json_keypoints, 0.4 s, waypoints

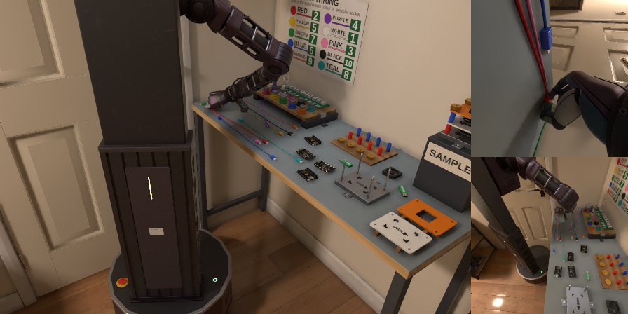R 381 -186 806, 73 25 -64, -32 95 1, 1, tips 15 30 89, 15 51 92, 6 36 54, -8 33 49, -18 34 44. Base. Camera -1053 -221 1446, 85 -4 -53, -4 -100 1
{"arm": {"points": [293.6, -215.9, 882.4, 384.2, -196.4, 805.4, 377.4, -176.1, 805.6], "thumb": [15.4, 29.8, 89.4], "index": [14.9, 51.2, 91.8], "middle": [5.6, 36.4, 53.9], "ring": [-7.7, 33.2, 49.1], "little": [-17.8, 33.7, 44.3]}, "base": [0.0, 0.0, 0.000]}

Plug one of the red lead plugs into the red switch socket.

{"arm": {"points": [303.9, -227.0, 914.3, 390.9, -210.5, 832.7, 388.1, -191.0, 836.1], "thumb": [15.8, 39.3, 84.8], "index": [17.0, 38.5, 85.0], "middle": [5.6, 37.4, 52.9], "ring": [-8.7, 34.2, 48.1], "little": [-17.9, 35.1, 42.9]}}
